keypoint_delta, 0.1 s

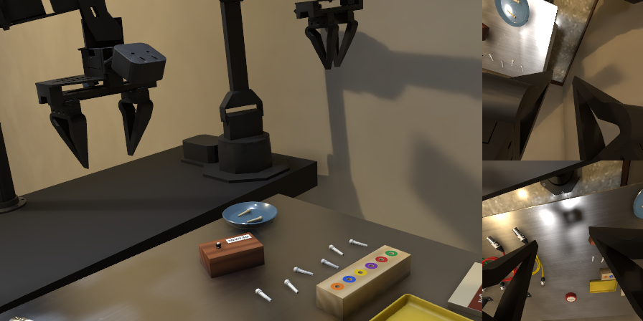R -184 174 621, -1 100 -1, 68 1 73, 66. L 152 100 850, 5 100 -1, 68 -3 74, 26. Camera 351, -2 30 95, 100 6 0

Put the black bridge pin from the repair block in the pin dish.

R500500500500500500500500500 L481516478495500503502500497
